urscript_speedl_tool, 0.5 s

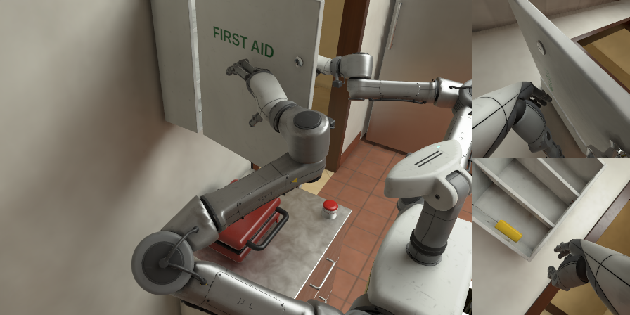R 207 632 1300, -45 81 37, -67 -59 46, 49, tips 22 67 124, 27 133 124, 6 130 133, -13 128 126. L 26 443 831, -42 57 70, 29 82 -50, 104, tips 9 10 133, 25 -112 135, 6 -113 135, -11 -113 131. Camera 2098, 0 60 80, 100 0 0

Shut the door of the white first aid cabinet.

speedl(in_tool([-0.001, -0.001, 0.000, 0.00, 0.00, 0.00]), a=5) # right
rq_move(136) # right
set_thumb([0.000, 0.000, 0.000]) # right
set_index([0.000, 0.000, 0.000]) # right
set_middle([0.000, 0.000, 0.000]) # right
set_ring([0.000, 0.000, 0.000]) # right
speedl(in_tool([0.003, -0.002, -0.003, 0.00, 0.00, 0.00]), a=5) # left
rq_move(0) # left
set_thumb([0.000, 0.000, 0.000]) # left
set_index([0.000, 0.000, 0.000]) # left
set_middle([0.000, 0.000, 0.000]) # left
set_ring([0.000, 0.000, 0.000]) # left
